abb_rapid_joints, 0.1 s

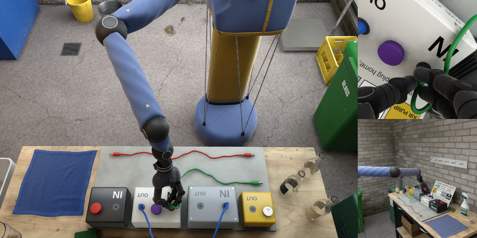R joints 91 49 -103 79 -53 -8 -2, 1008 -440 164, 46 5 -89, -47 86 -19, 0, tips 0 -12 176, 15 4 177, -15 12 178. Torso joints 874. Base. Camera 1317 -385 1283, -53 -1 -85, 2 100 -2
MoveAbsJ [90.7,49.3,-102.9,79.1,-52.6,-8.4,-2.5], vmax, fine, tool0;
g_MoveTo 0.0;
Set_thumb [0.0,-12.0,176.4];
Set_index [15.2,3.5,177.0];
Set_middle [-15.2,12.2,178.0];
Set_torso [874.4];
Set_base [0.0,0.0,0.0];

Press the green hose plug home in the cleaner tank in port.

MoveAbsJ [90.2,49.2,-102.9,78.9,-52.1,-8.6,-2.6], vmax, fine, tool0;
Set_thumb [0.0,-7.4,174.8];
Set_index [15.2,3.7,176.4];
Set_middle [-15.2,8.4,177.0];
